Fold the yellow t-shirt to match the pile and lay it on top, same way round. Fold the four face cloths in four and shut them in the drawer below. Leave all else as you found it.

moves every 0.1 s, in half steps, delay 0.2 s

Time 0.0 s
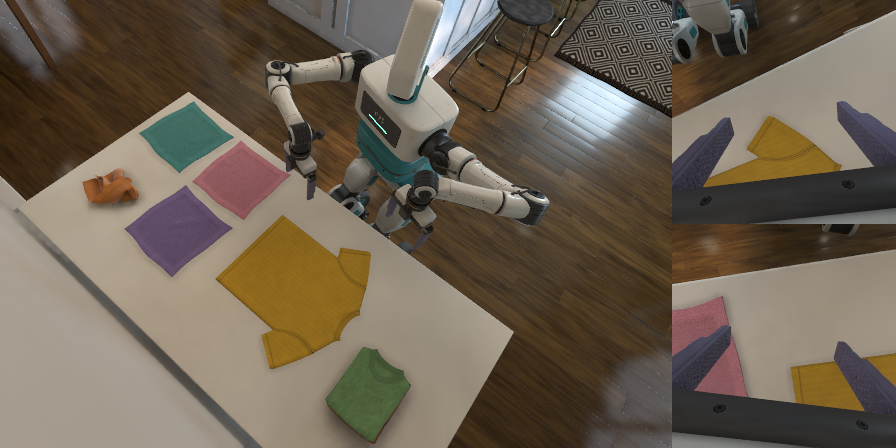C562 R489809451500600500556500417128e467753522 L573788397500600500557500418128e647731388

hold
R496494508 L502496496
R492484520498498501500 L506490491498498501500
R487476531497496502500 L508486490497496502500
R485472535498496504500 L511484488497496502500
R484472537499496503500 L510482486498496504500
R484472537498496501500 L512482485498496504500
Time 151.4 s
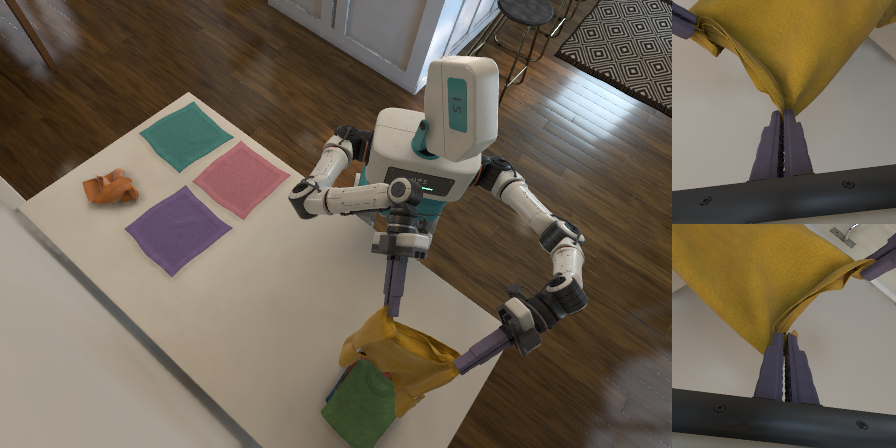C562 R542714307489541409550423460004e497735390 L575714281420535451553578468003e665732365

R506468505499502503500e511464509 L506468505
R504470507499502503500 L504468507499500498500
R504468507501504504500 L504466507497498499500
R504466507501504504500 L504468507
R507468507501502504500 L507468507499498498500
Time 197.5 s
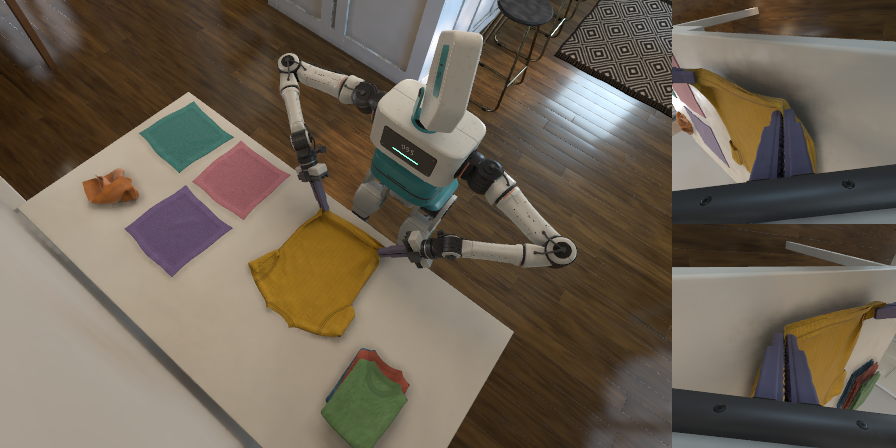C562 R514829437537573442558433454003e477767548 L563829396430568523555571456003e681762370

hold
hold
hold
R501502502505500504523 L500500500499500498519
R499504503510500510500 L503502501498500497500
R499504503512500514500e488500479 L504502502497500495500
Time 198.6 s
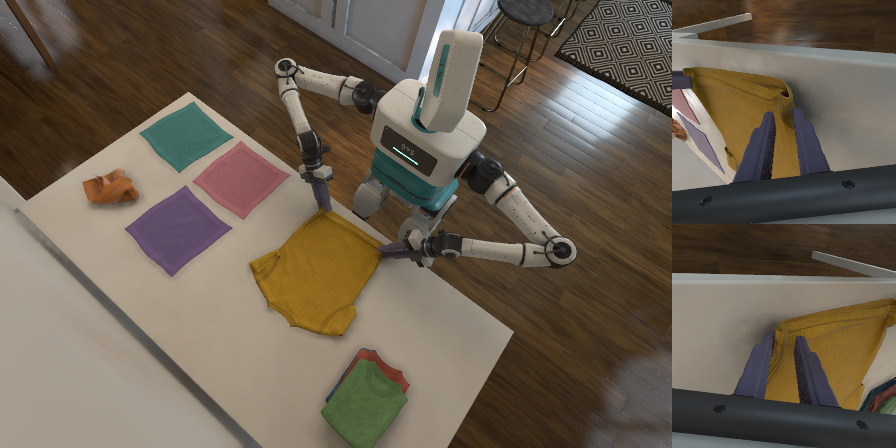C562 R513830438525585453567450446026e473768542 L564829396434572520558567453026e681761369

R486502512508500509500 L517502496497500495500
R486502515508500509500 L517500493
R486500515508500509500 L517500493498500497500
R484502516508500509500 L519500492497500495500
R484502516507498507500 L517500493
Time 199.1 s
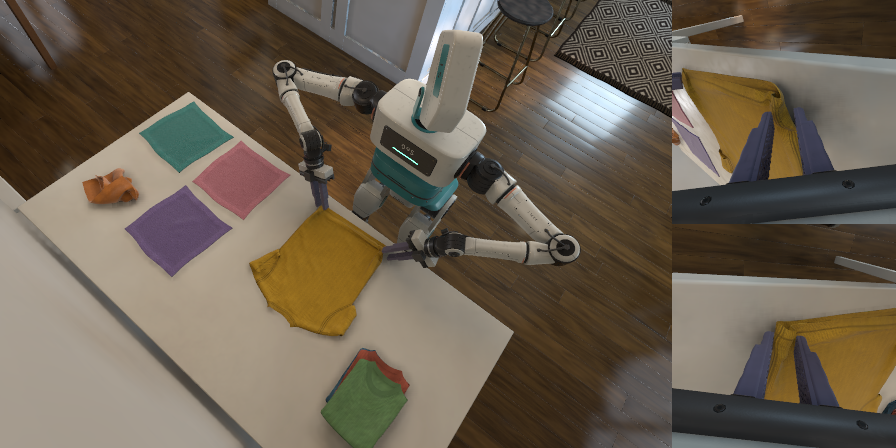C562 R509830442518590460571460442026e473768540 L569829394436575518560563452026e684761372

R486502515509498506500 L517502493498500497500
R487502516510500508500 L520502494497500495500
R485502517508500509500 L519500492
R484502516508500509500 L517500493498500497500
R486500515508500509500 L517500493497500495500
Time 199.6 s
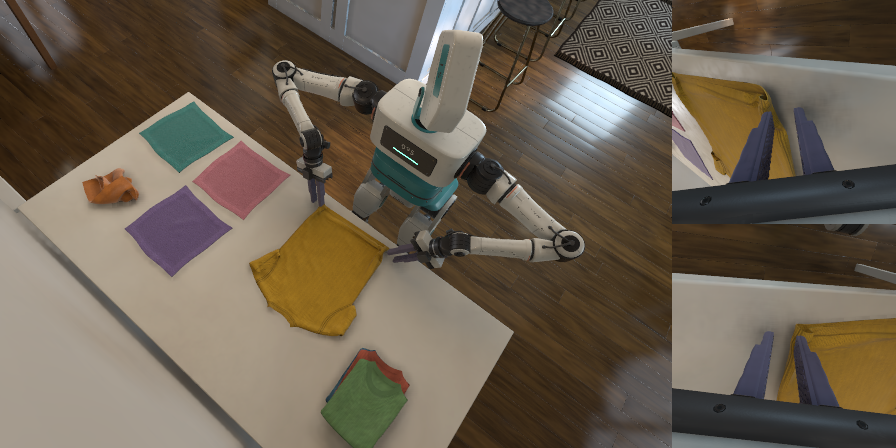C562 R506831446512593467574469440026e472767539 L574830392438577517562561450026e688761375

R483498511508500509500 L514498493497500495500
R484492508508500509534 L510492490498500497534
R486484500507500507500 L504484485494500495500
R486476493503500505500 L498476482490500490500
R485470488502500506500 L490470482491500487500
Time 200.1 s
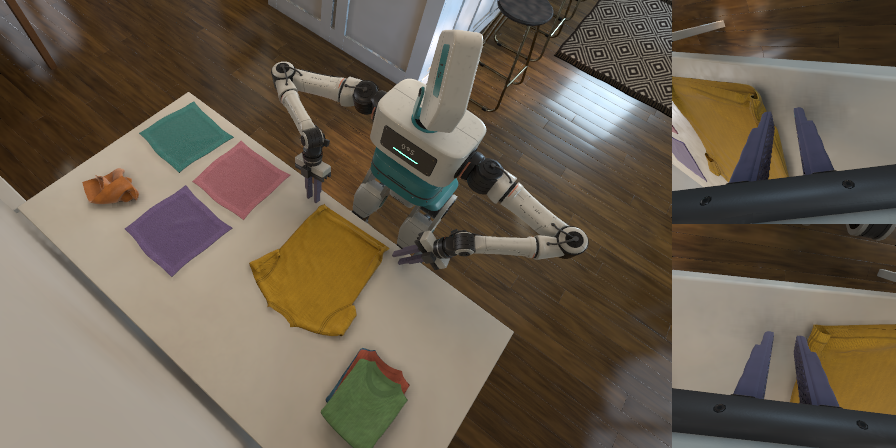C562 R501829448505596474576479438026e471767536 L577828389442580513565556448036e690760377

R485466486502500506500 L488466482491500487500
R486464483503500505500 L487464480491500487500
R485462481503500505500 L487464480491500487500e458472470
R483462482502500506500 L487464480491500487500
R484464484502500506500 L487464480489500488500
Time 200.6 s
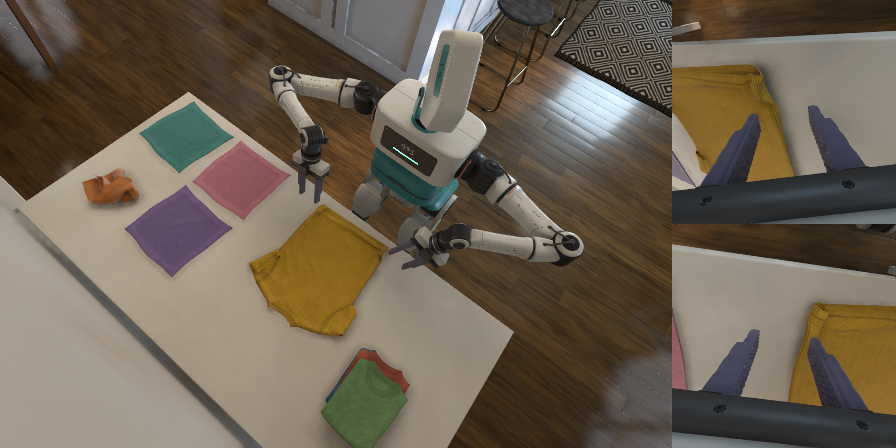C562 R497818444499597476577485438060e469765529 L573817384453588505571541443060e680756369

R484464484502500506500 L487466480489500488500
R486462483501500504500 L487466480491500487500
R486462483501500504500 L487464480491500487500
R483464482502500506500 L487464480489500488500
R484464484503500505500e495480472 L487466480489502488500e459464489
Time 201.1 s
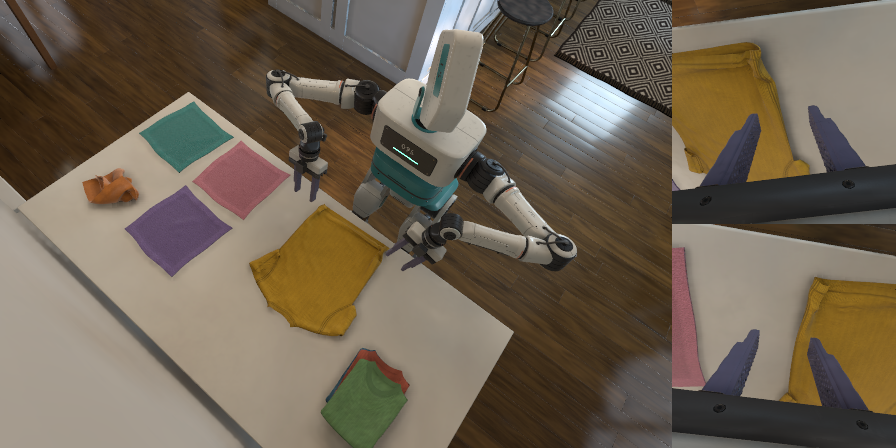C562 R493809440495597477577489438060e467763522 L570808379464593497575528440060e668748363

R486464483503500505500 L487464480491502487500
R486462483502500506500 L487464480491500487500
R484462484502500506500 L487464480490500490500
R484462484502500506500 L487464480490500490500
R485464481502500506500 L487464480491500487500
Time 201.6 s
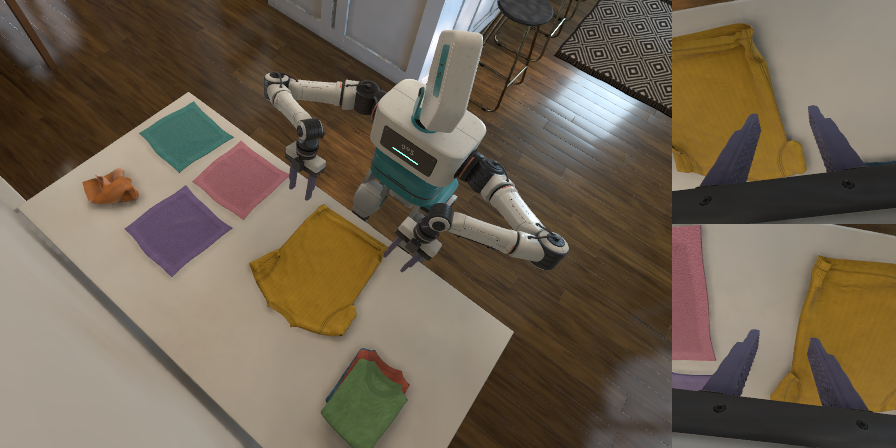C562 R488798435489597480578496437060e466758514 L566797373476596488577512438060e656739361

R485464481502500506500 L487466480491500487500
R485466486e504470481 L488468482489500488500
R492478491499502503500 L493480490
L498494497
L501500497500500500500
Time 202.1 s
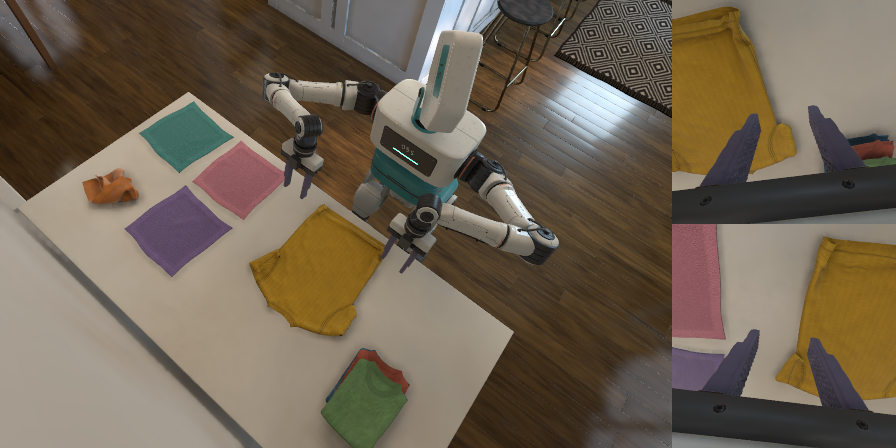C562 R485790431486597481578499437060e467752508 L563790369485597481578500437060e646732361

hold
B500500499
B500500492
B500500481
B500500477
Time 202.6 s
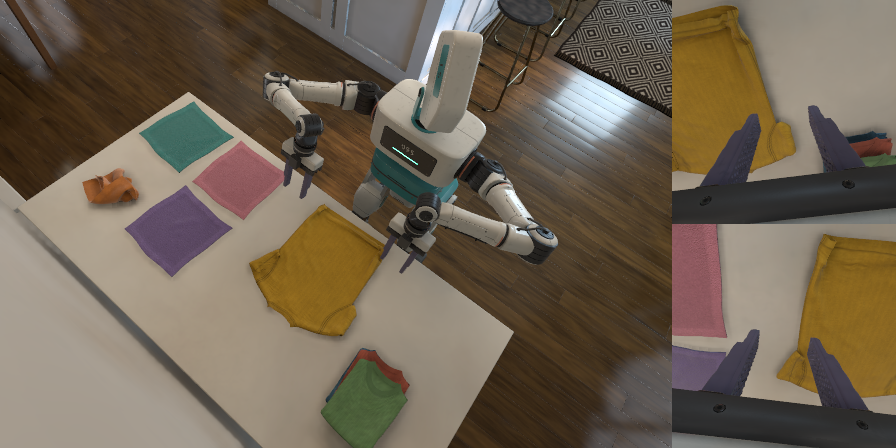C562 R484790433485597481576499436060e467752509 L562790369485597482577500436060e645732360

B500500486
L500500500
hold
R500500500
hold
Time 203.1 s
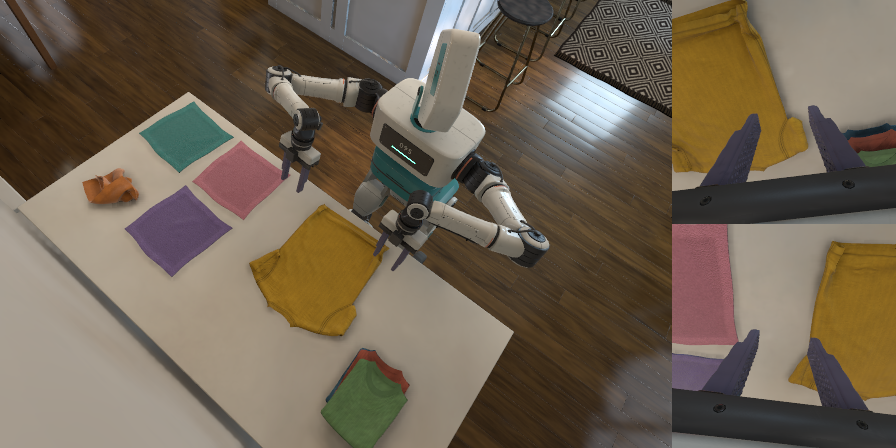C562 R483790437484597481574499433060e468752515 L558790370484597482575500433060e639732358

hold
hold
R499514470501498504460
R496528440500498507460
R494534427500498510460
R495532428498498511500
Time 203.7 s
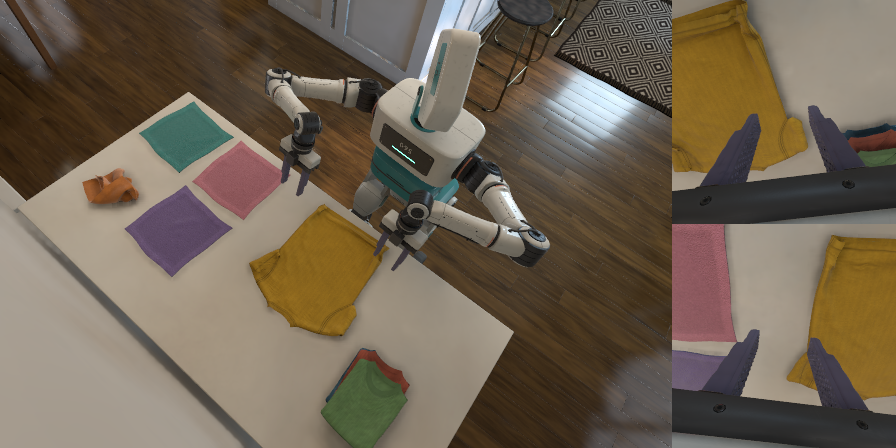C562 R482793431482597482575501434060e468753509 L558790370484597482575500434060e639732359

R496532430497496509460
R495532428497496509478
R493532430500498510500
R495532428500498510500
R495532428497496509500
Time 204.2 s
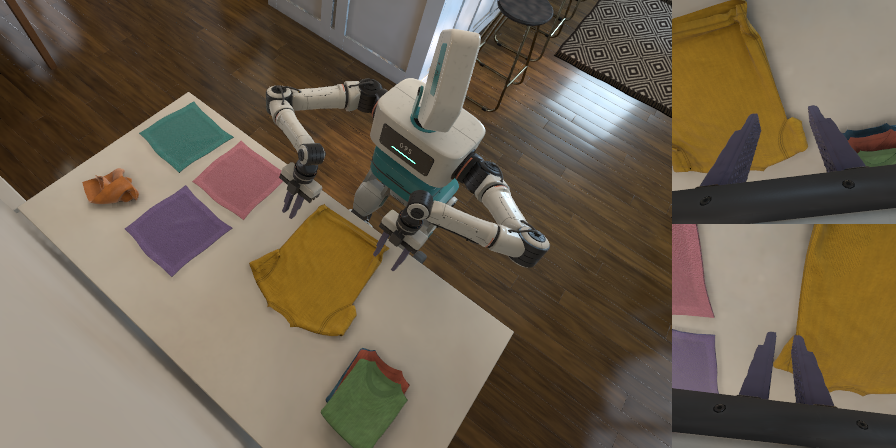C562 R481802411474595481576508435010e471755492 L558790370484597482575500433060e639732359

R493530430497496509500
R493532430498498511500
R495532428498498511500
R494532434497496509500
R493532444497496509500
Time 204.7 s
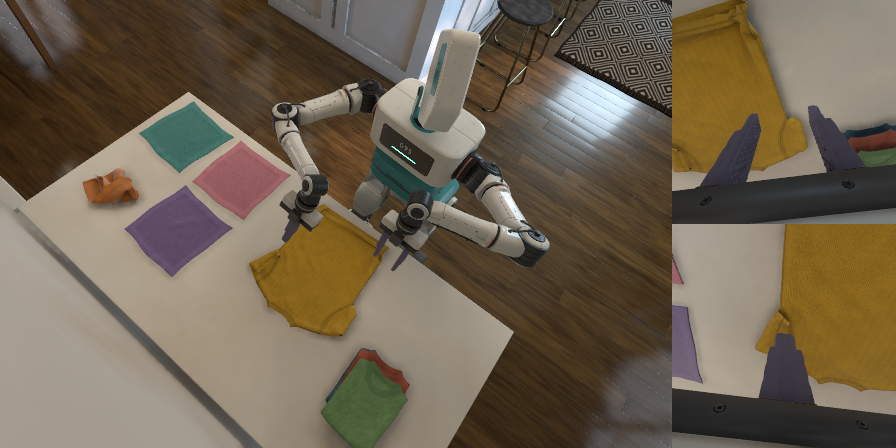C562 R479811391466592480576515437000e477758475 L558790370484597482575500434060e639732359

R495532457
R497534471
R498536482
R498536489
R496536491
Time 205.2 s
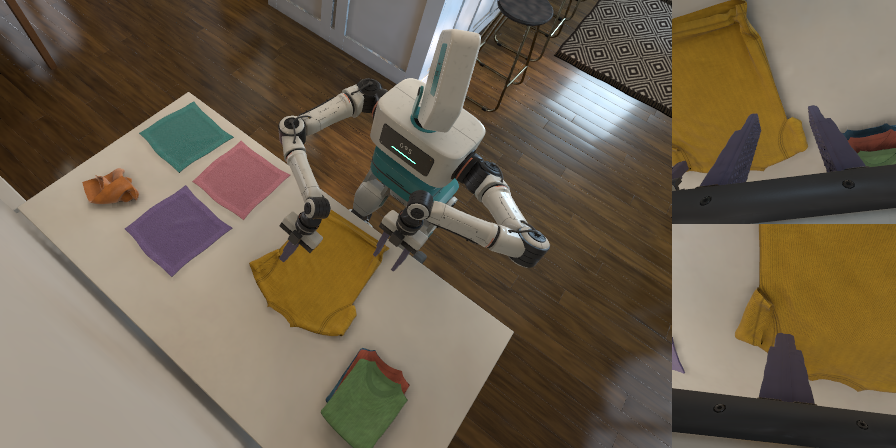C562 R478820381463590478577517438000e482762468 L558790370484597482575500433060e639732358

R496534491
R495534496
R492528498
R486518505 L496502505
R483512511 L492504510500500500478
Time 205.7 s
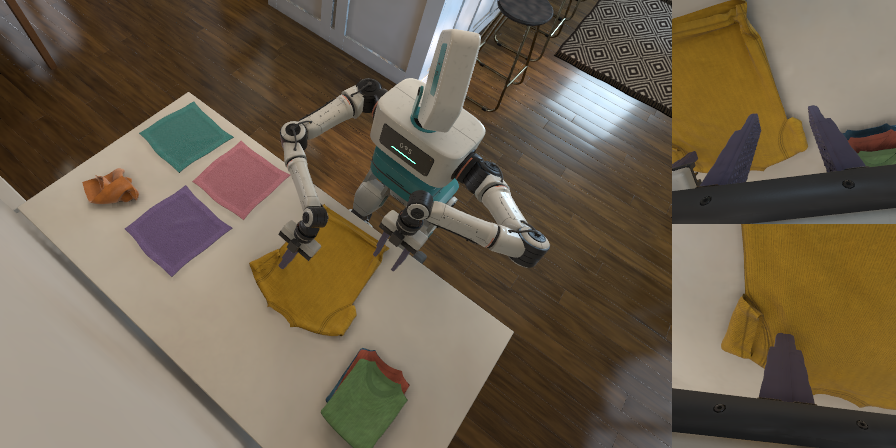C562 R476830379462590478577517438000e483766467 L558790370484597482575500433060e639732359

R480506516 L486508522502500499500
R476502519 L478514532502500496500
R476500519 L474516540502498496500
R475500520 L472518544502498496500
R475500520 L470518545505500497500
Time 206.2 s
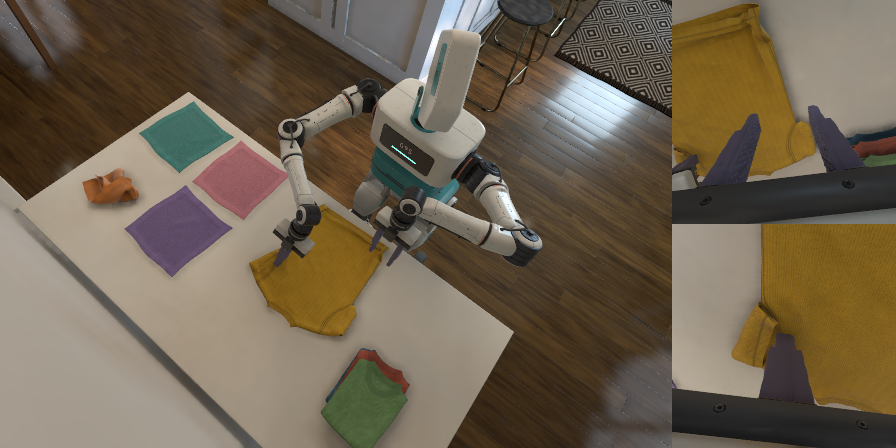C562 R471831384462590478577517438000e480767472 L553793377487598483575499434039e631731359

R475500520 L468520546505500497500
R475500520 L468520546503498498500e447492512
R476500519 L470518545503498498500e447494514
R477500520 L470518545502500496500e448494516
R476500519 L470520545504500495500
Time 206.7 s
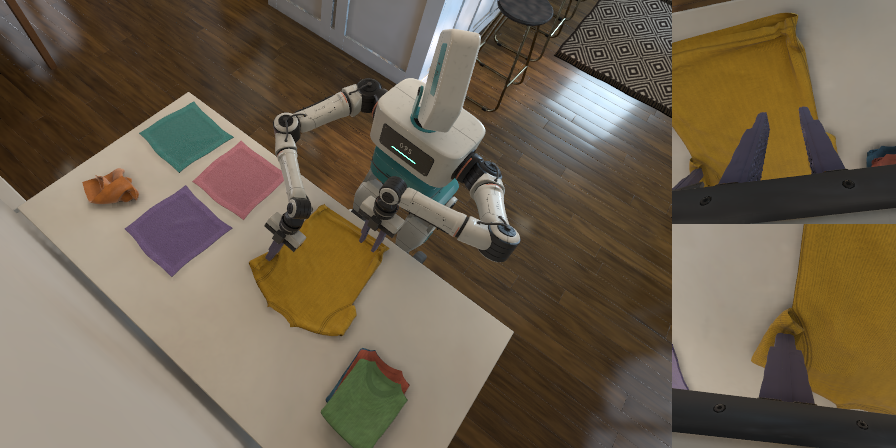C562 R464831389462590478577517438000e476766478 L544798390490599486576498435038e616729361

R475500520 L470518545
R475500520 L468518546503498498500
R475500520 L468518546505498497500
R475500520 L468520546505500497500
R477498520 L470520545503500498500
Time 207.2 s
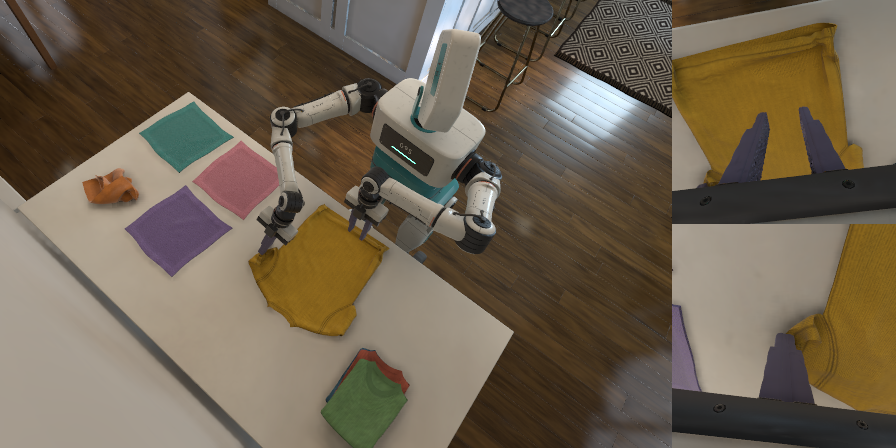C562 R457831394462590478577517438000e474766484 L536803402495599489577497436038e601730367

R477492520500500500515 L470518545503498498500
R476486521 L470518545503498498500
R477480523 L470518545502500496500
R481476522 L470518545502500496500
R484472518500500500521 L470520545503500498500
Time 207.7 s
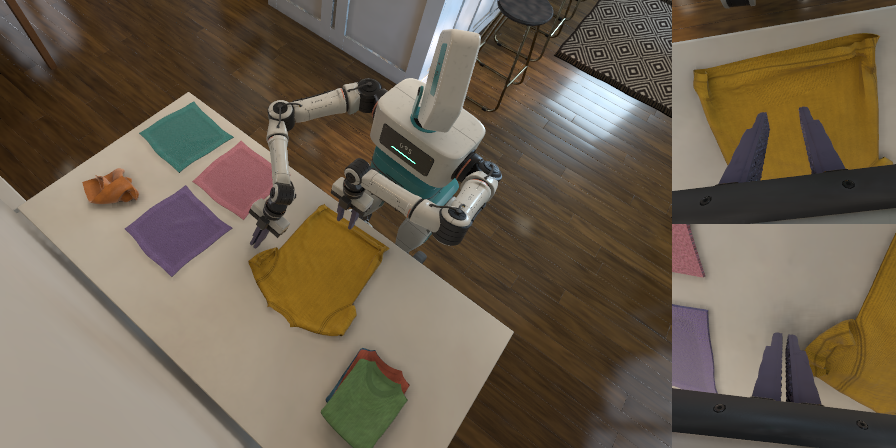C562 R451828400463590478577517438015e471765490 L527808415498600492577496436038e588733374

R492470510496500493500 L470520545503498498500
R501470502489500488500 L468518546503498498500e460510537
R507470496487500487500 L468520546505500497500e461510539
R512470492488500486500 L470520545505500497500e463518537
R512470489487500485500 L470518545503498498500e463516542
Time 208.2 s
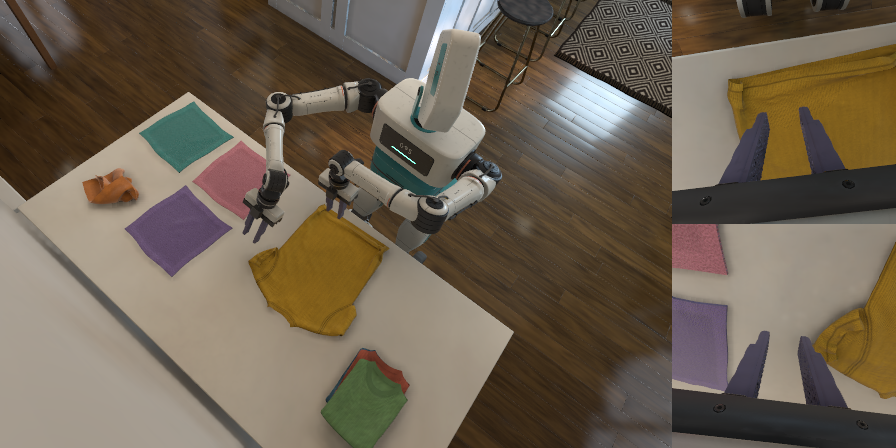C562 R449820402469591472578507438036e470762497 L519814428502600495578495437038e576737384

R510474490488500486500 L470516542502498499500e468516539
R507484496492500491500 L482510527502500499500e481512522
hold
hold
R500500500
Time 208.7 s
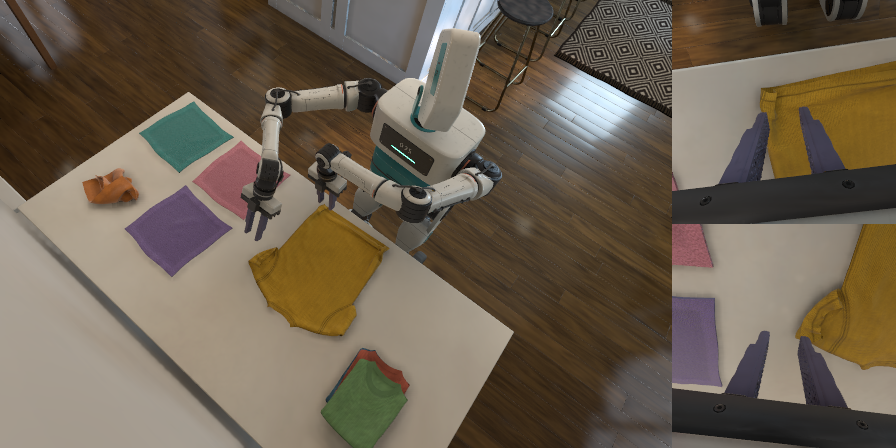C562 R451815401478590464578494438036e469762500 L513817436505600497578494438038e569740392

R501502497500500500504 L500502500
R503512486 L498510504
R504522473 L496520508499500503500
R504526466 L495524511498500504500
R507526464 L495522511
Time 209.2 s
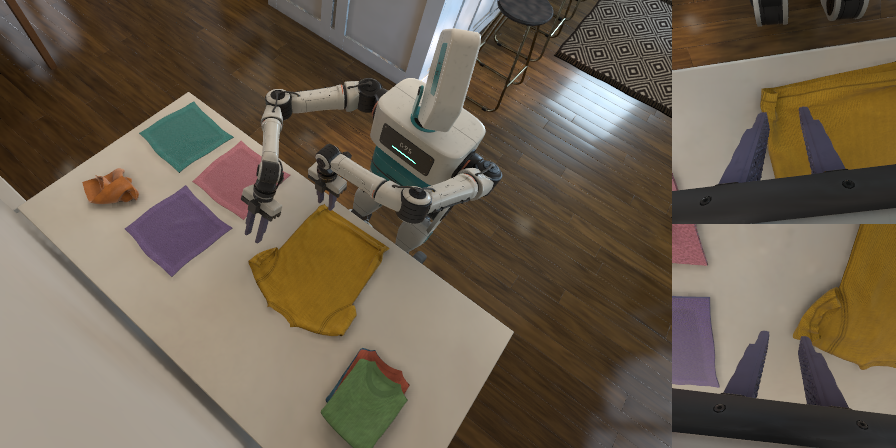C562 R452818397478591464578494438040e470763497 L513820437503600496578495438038e569741392

R508524466 L495522511499500503500
R505524468499502498500 L494522509499500503500
R504526471 L497522509499500503500
R504526473 L497522507499500503500
R504522481 L499522506
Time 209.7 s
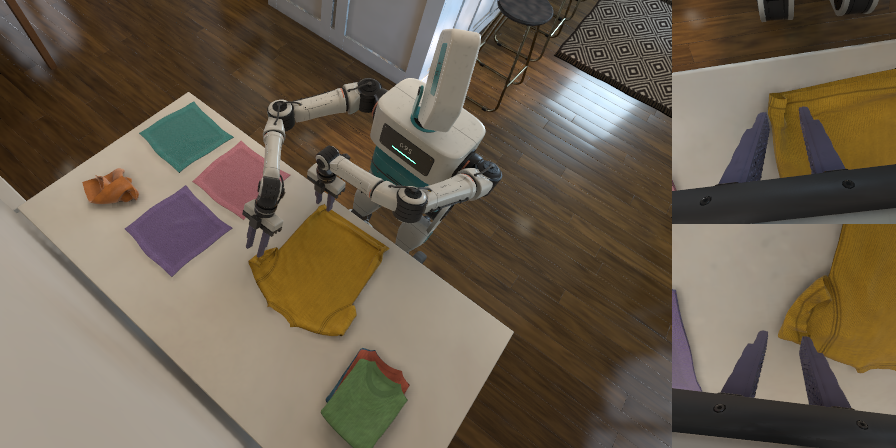C562 R453824388478591464577493437040e472766488 L512826439501600496578496438038e567744394

R502520489 L498522504
R501520497 L498522501
R500520500 L500520500
L500512500
hold
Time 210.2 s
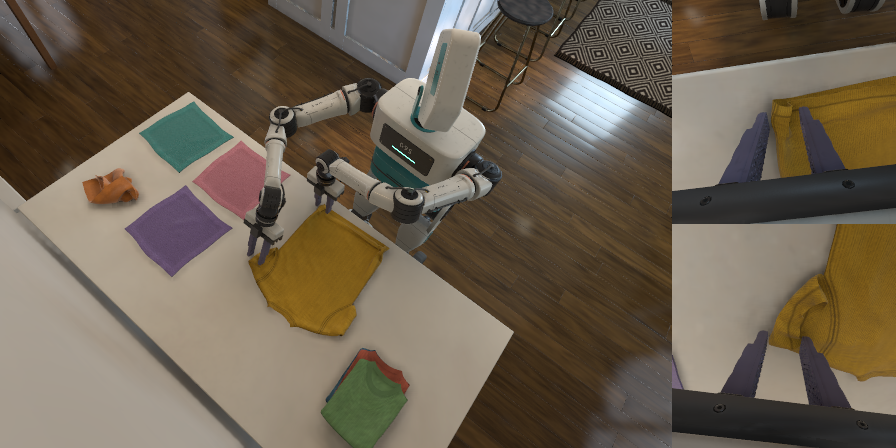C562 R454830386478591464577494437040e474768485 L511832440501600495578497438038e566747395

R500500500
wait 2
R500502500 L500502500
R499504498 L500504500
L501506502
R500502500 L501506502
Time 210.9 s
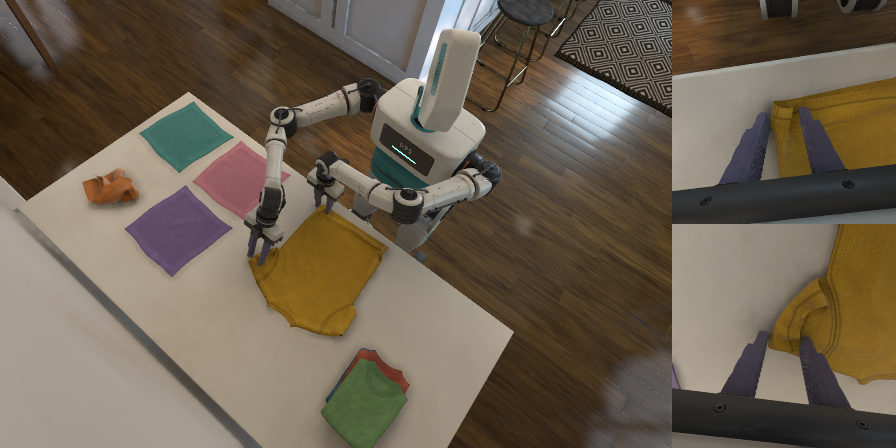C562 R454831385478591464577494437040e474769485 L511833440500600495578497438038e566747395

R500504500 L501506502
L501506502
L501506502
R500502500 L501506502
R500504500 L500506500
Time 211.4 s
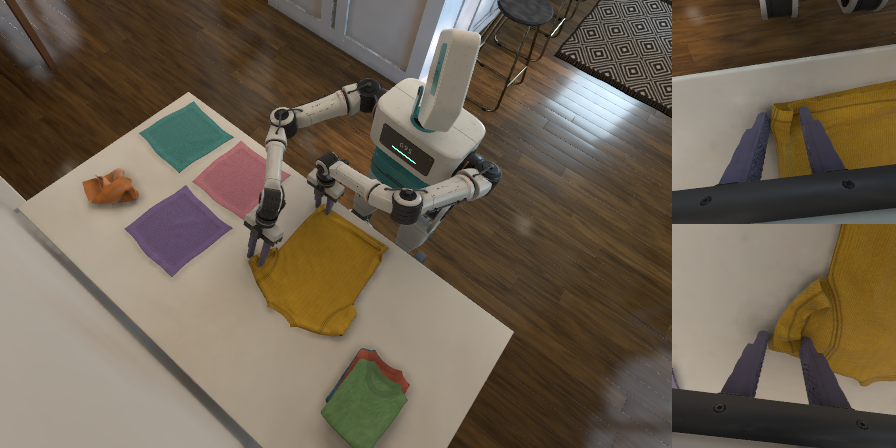C562 R454832385478591464577494437040e474769485 L512834441500600495578497438038e566748395

R500506500 L500506500
hold
R499502498
hold
hold
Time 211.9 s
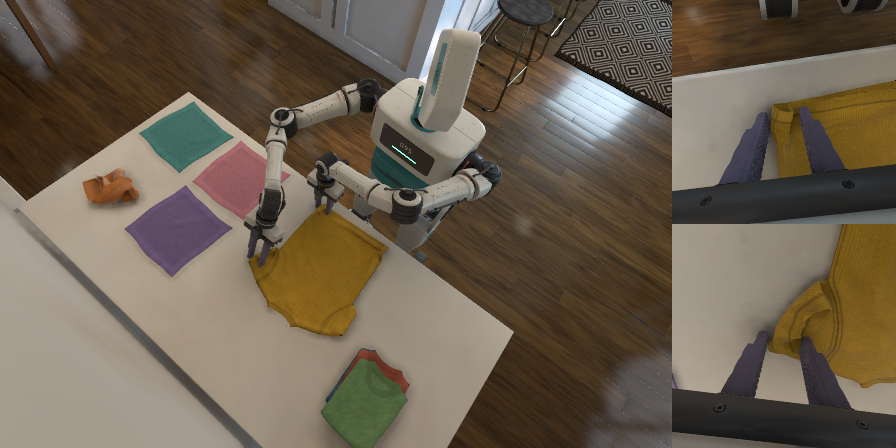C562 R454833385478591464577494437040e474769485 L512834441501600495578497438038e566748395

hold
R502502499500500500495 L503506501498500501496
R502504496
R502504496500500500491 L503506498500500500492
R503502498 L505506497
R503502498500500500495 L503506498501500502495
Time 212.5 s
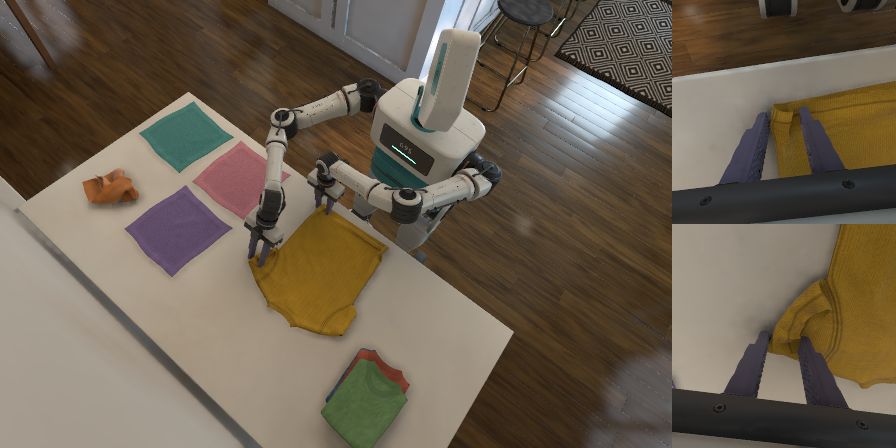C562 R454833385478591464577494437031e474770484 L512834440501600494578496438031e566748395

R502504496 L503506498
R502506496500500500496 L503506498500500500495
R503506498 L505506497
R503506498500500500495 L505506497502500499496
R503506498
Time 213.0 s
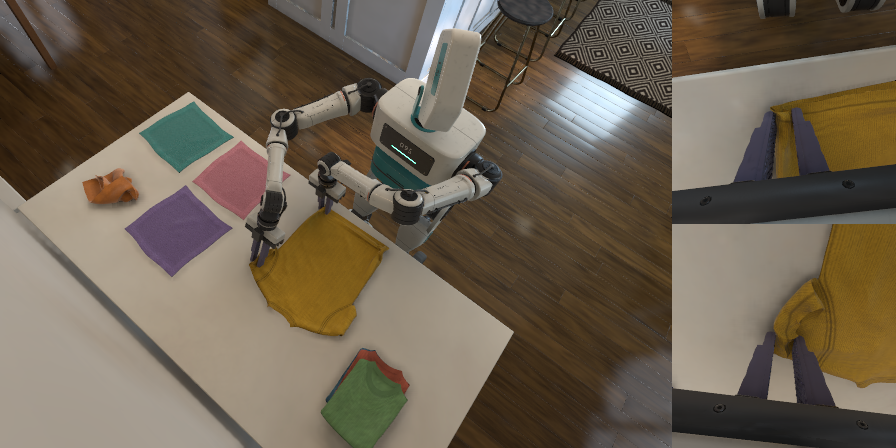C562 R455833384478590463577493437022e474770484 L513834440500600494578496438020e566748394

R503508498502498499495 L502506496501500502496
R505506497 L504506495
R503506498500500500496 L504506495500500500496
R503506498 L505506494
R503506498502500499495 L504506495500500500495
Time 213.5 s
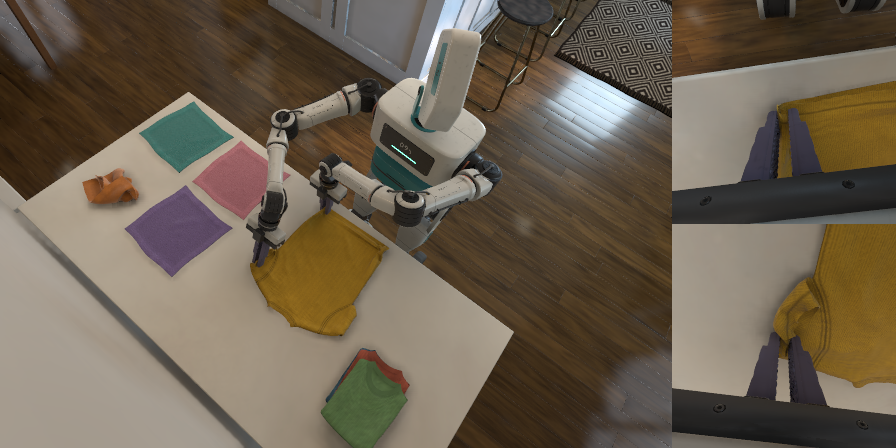C562 R456833383478590463578493438007e475770483 L514834439500600495578497438007e567748393

R504508495502500499500 L505506494
R502508496
L502506496
hold
R502506499
hold
R502508499
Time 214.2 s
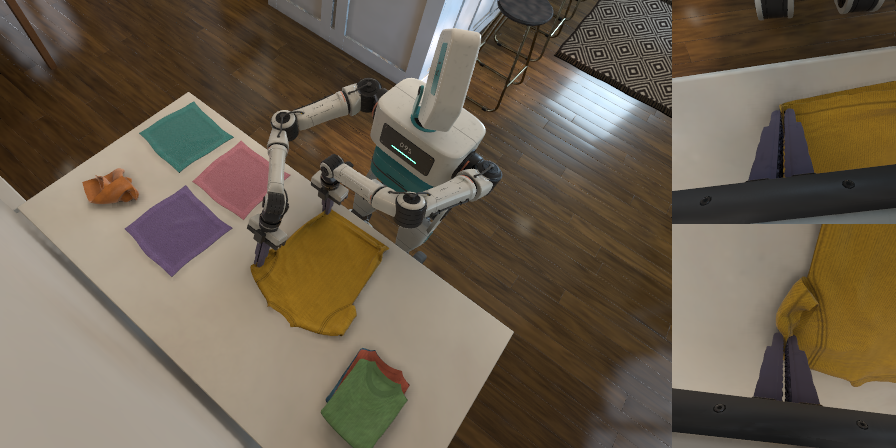C562 R457833382478590463578493437004e475770482 L515834438500600495578497438004e568747392

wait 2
R502498499501500502500 L502502496501500502500
R503488498502500503500 L502498496502500503500
R505478497504500502500 L502494496502500503500
R507474496504500502500 L503490498503500505500
R509472492503500505500 L503488498504502507500
R512472489503500505500 L505488497504502507500
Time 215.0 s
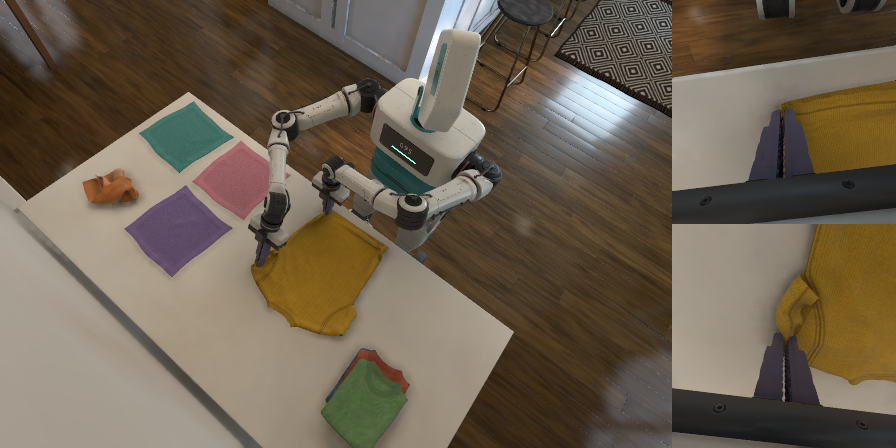C562 R458829382476591465578496437004e475767480 L515833438497600497578501438004e570746389

R515470487503500505500 L507488496505500504500
R519472485503500505500 L508490494506500505500
R523474480504500507500 L510490493506500505500
R528476476506500505500 L510490490504500507500
R532480476505498504500 L512490489504500507500
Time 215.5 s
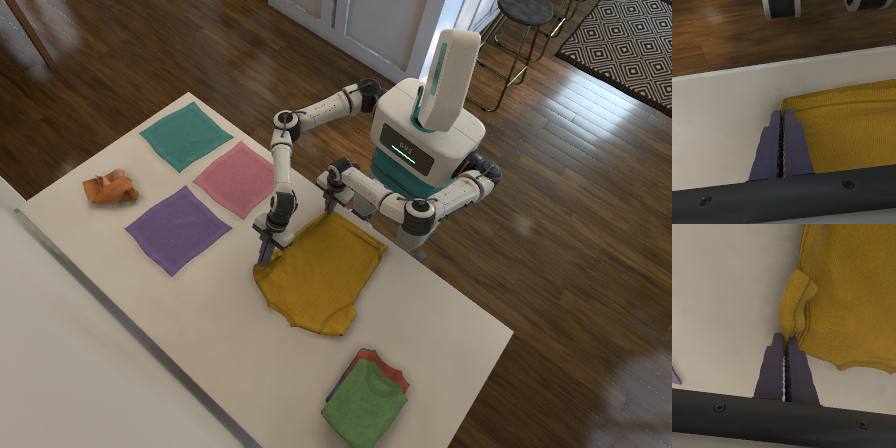C562 R462821378472590468578502437004e478763474 L517830436491600502577508437004e575745383

R534482472503498505500 L514492488507500507500
R536486471504500507500 L514494488507500507500
R537490470504500507500 L515496490506500505500
R537494470504500507500 L517496489506500505500
R537500470503500505500 L517498489504500507500
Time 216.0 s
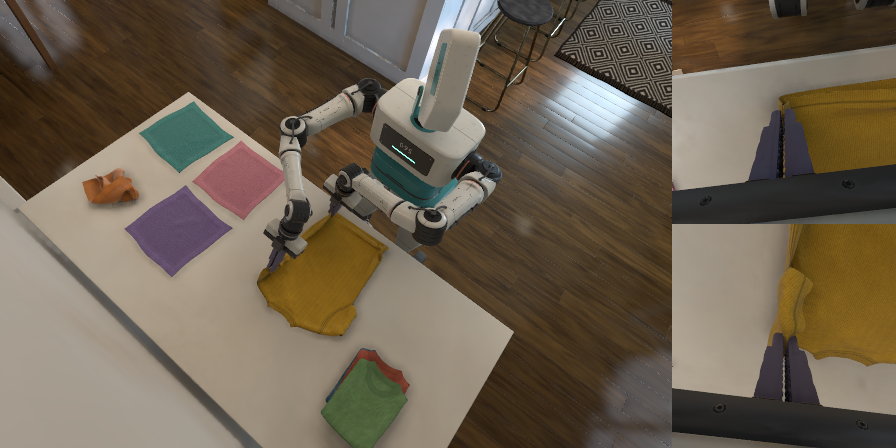C562 R472817370468590472578509438004e486759463 L521828433485599508577517438004e582744375

R536506471503500505500 L514500488506500508500
R534510472503500505500 L514502488507500507500
R531516474504500507500 L514506488506500505500
R529520478504500507500 L512508492504500507500
R525522480503500505500 L510508493504500507500
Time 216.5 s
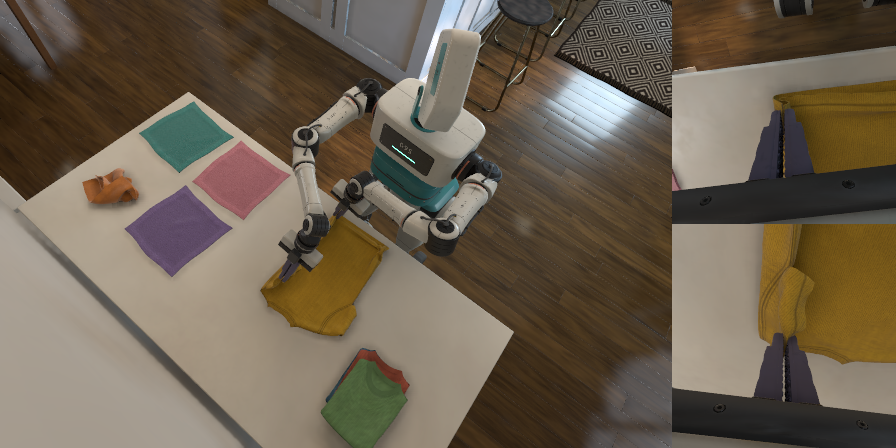C562 R482819362463590476577515438004e496759453 L525828430478597513575525439003e590745368

R522522483503498505500 L510508493506500505500
R517524486503498505500 L508508494506500505500
R514526488503500505500 L506508498504500507500
R509526492 L503508498503500505500
R508524494502500503500 L503510498503500505500
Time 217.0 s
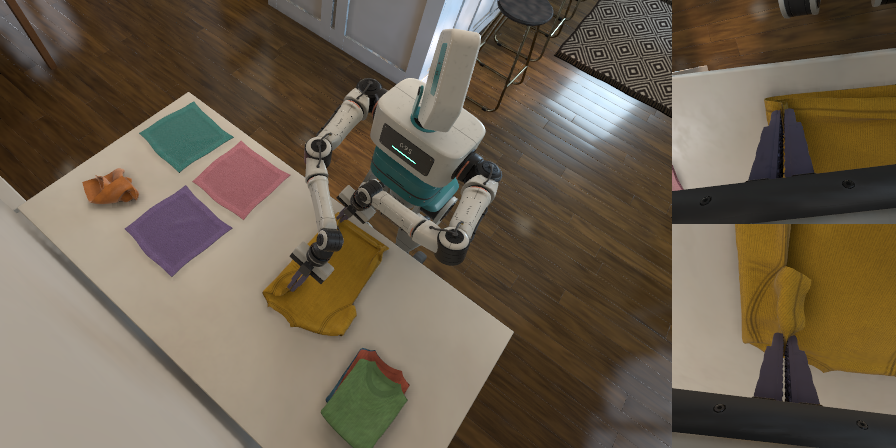C562 R487825358459589479576521439004e506762446 L527830429472594518573533440003e597748364

R505522497503500505500 L501510497503500505500
R503520498 L502508499503500505500
R502514499
hold
hold
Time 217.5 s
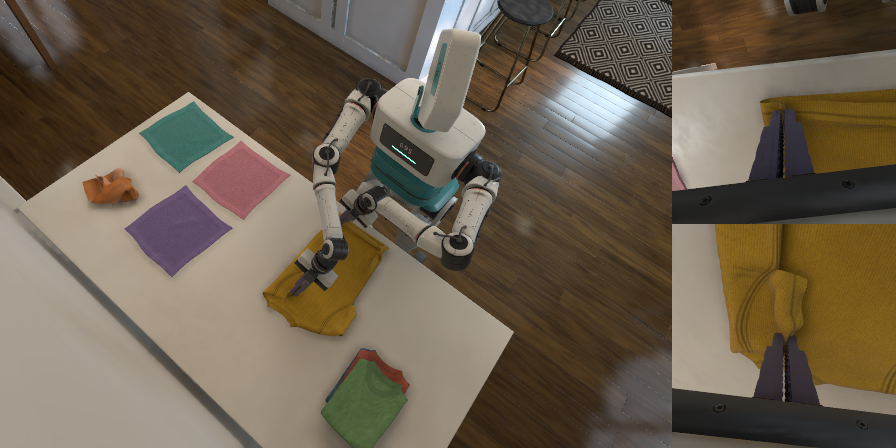C562 R489831357457588481576524439004e510765444 L528832428469593520572537441003e600751362

hold
hold
R502498496501500502500 L500500500
R507496493 L502500499502500499500
R510494490 L503498498
R509496492500500500526 L502498499500498500527
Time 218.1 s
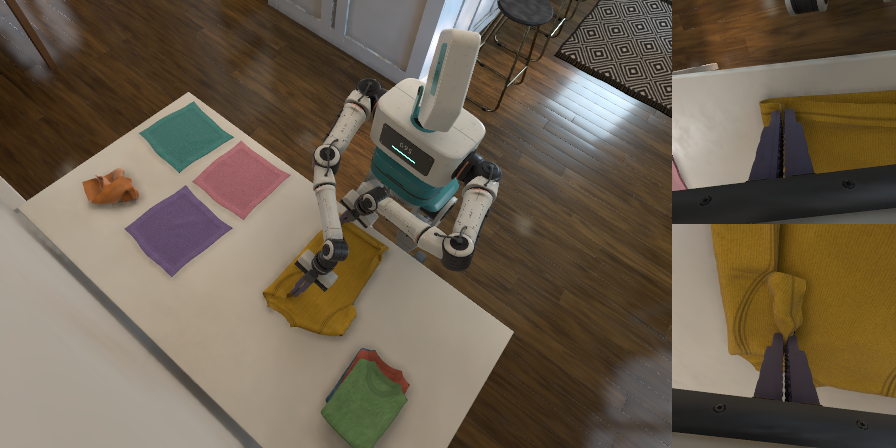C562 R489831356456588481576524439004e512765443 L528832428469593520572537441003e600751362

R505498494498500497500 L502498499497500495500
R507498496494500495500 L503500498492500488500
R505498497493500493500 L502500496488500486500
R505500494496500493500 L505498494488500486497
R509500492496500493500 L512498492489500488490
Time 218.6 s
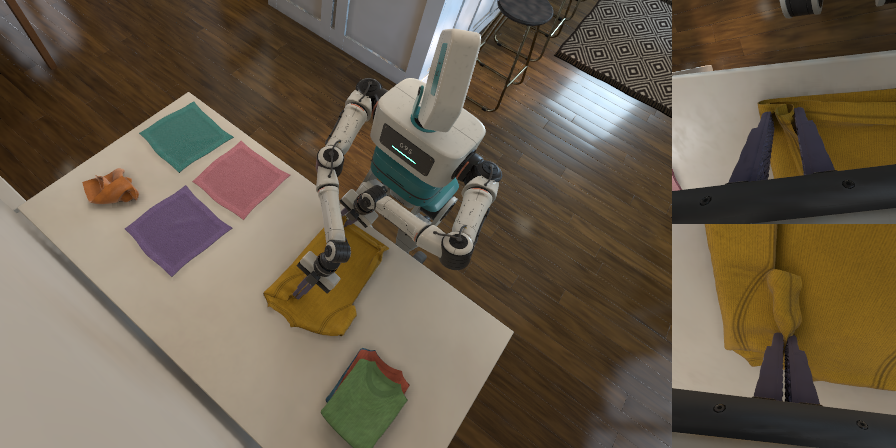C562 R491830354459589479576521439008e511764444 L529832427474595517574530441030e596748364

R515502490494500492500 L515500490492500491490
R515502487493500493500 L515502487493500490490
R519500485493500493500 L517502486493500490510
R519500485493500493500 L519500485492500491500
R519500485493500493500 L519500485492500491500
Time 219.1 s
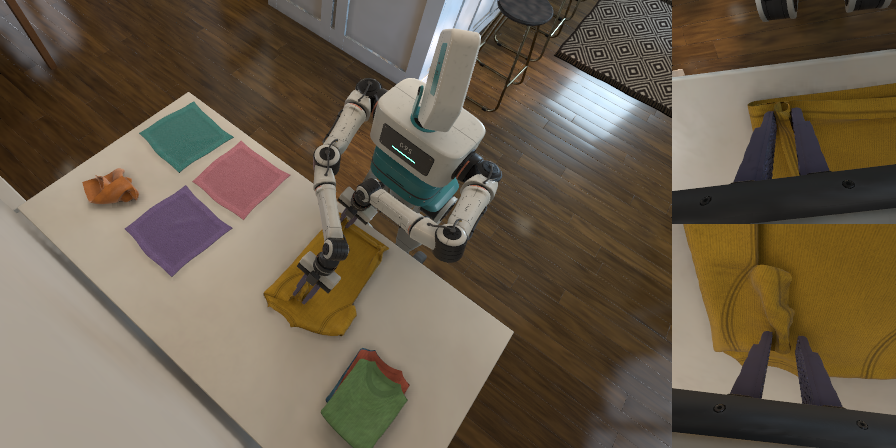C562 R494830352465590474577512438030e510765444 L532832425485598509577517439028e593745367

R519500485493500493500 L519502485493500490500e496484508
R519500485493500493500 L519502485493500490500e496484508
R519500485494500492500 L519500485493500490500e496492505
R519500485494500492500 L519500485492500491500
R519502485493500493500 L519502485492500491500
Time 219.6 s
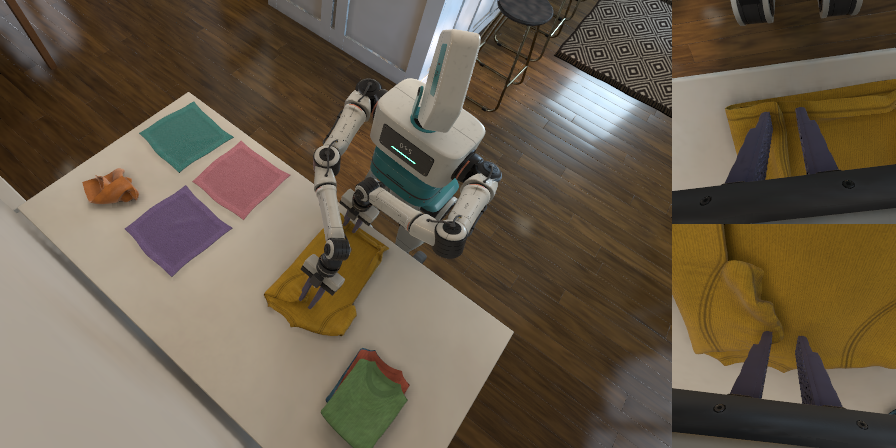C562 R500830347472590468578502437030e511766444 L538832420494600501578505438030e592742368

R519502485493500493500 L519500485493500490500
R517496489493500493500 L520496484493500490500
R514490495494500495508 L521492481493500493508
R505482504498500497500 L523482477
R501474512503498498500 L524474474497500502500
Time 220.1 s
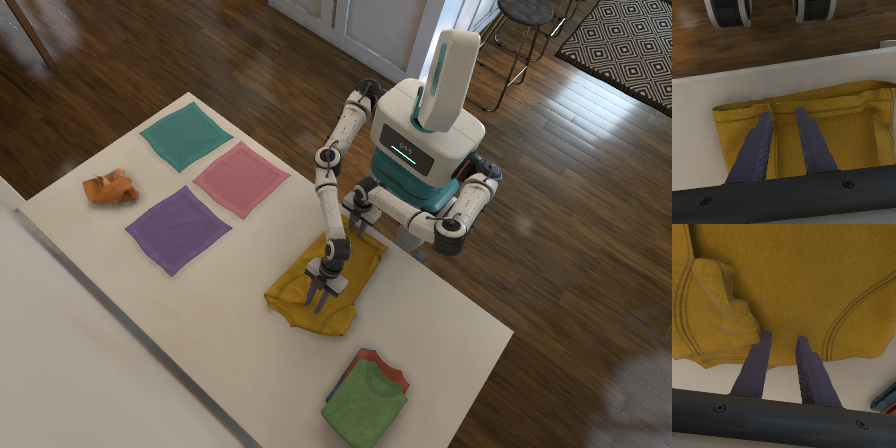C562 R504829344477590462577493437030e510766444 L543831416502600494578495438030e592740369

R498468518 L526468470497500507500
R496462522503500498500 L525462469497500507500
R492462524504500499500 L525460469499500506500
R494462523504500499500 L527460469499500506500
R495462525504500499500 L527460469498500504500
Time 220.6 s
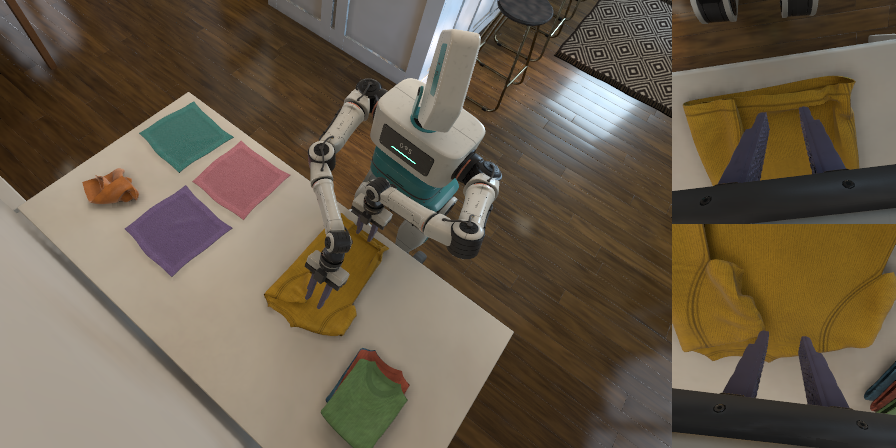C562 R504820349479591464578493438038e504761447 L550822407497600492578497438038e605735363

R495462525506500498500 L526460468496500505500
R492462524 L526462468496500505500e559482491
R494466523504500499500 L526464470499500506500e557484495
R496478515 L515478483
Re501504497
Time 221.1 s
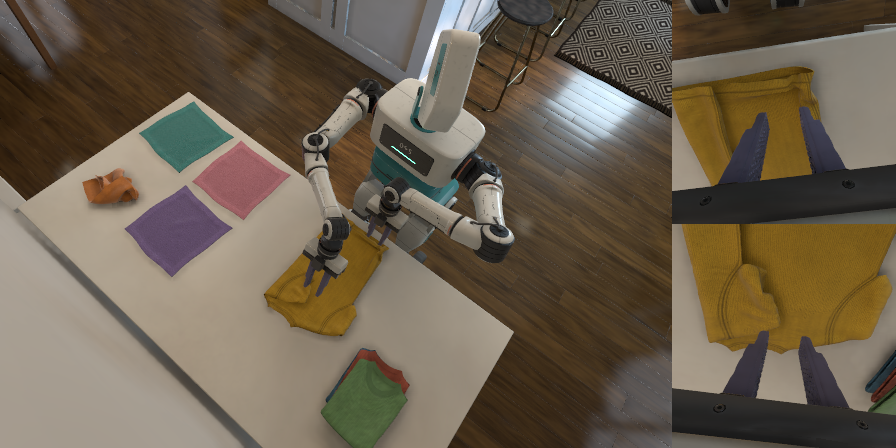C562 R502809356480592468578495437038e500756450 L558811399491599490578500438038e622730360

hold
hold
R511498527503500498500 L501498473497500502500
R520494554507500496500 L500494447495500506500
R522494565509500496500 L499494438495500506500
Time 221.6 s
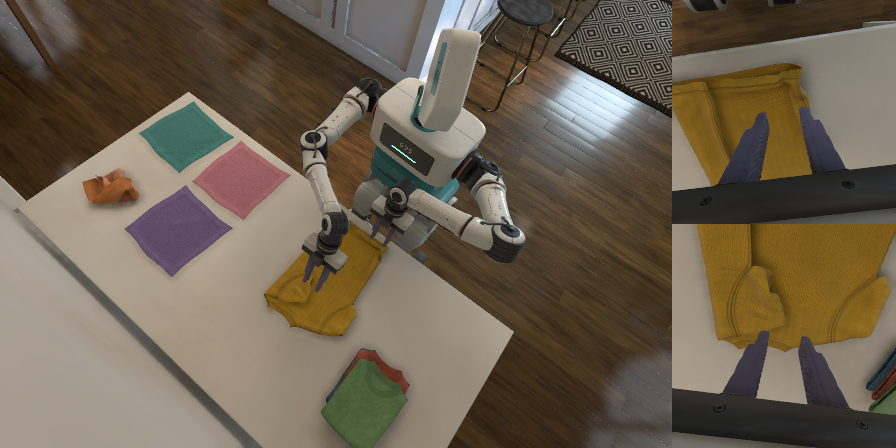C562 R503809358480593469578496437038e498756451 L558810396491599489578500437038e624730359

R522494565509500496500 L499496438493500504500
R522494565509500496500 L498496436493500504500
R523494566509500496500 L499494438495500506500
R523494566510500493500 L499494438495500506500
R523496566510500493500 L499494438495500506500
